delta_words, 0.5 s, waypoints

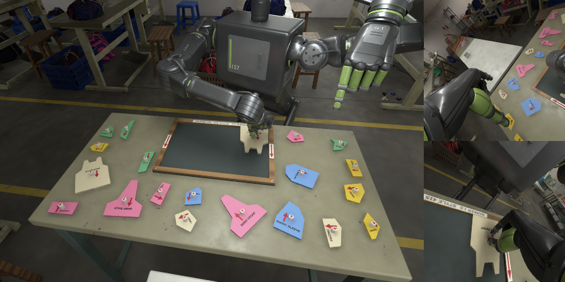R 137 573 643, 3 100 5, 51 -6 86, 1, tips 15 36 124, 16 58 126, 7 45 65, -10 41 57, -22 41 52. L 279 285 447, 0 100 0, 55 0 84, 72, tips 15 12 123, 16 -105 124, 6 -44 74, -10 -40 66, -22 -39 60. Base. Camera 608, -2 69 73, 100 3 0

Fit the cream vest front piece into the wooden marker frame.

R right 2 down 4 away 2 tipaway 0 close 1t501508498i501491497m500500500r500500500l501499501 L right 0 close 1t500500500i500500500m500500500r500500500l500500500 B500500500
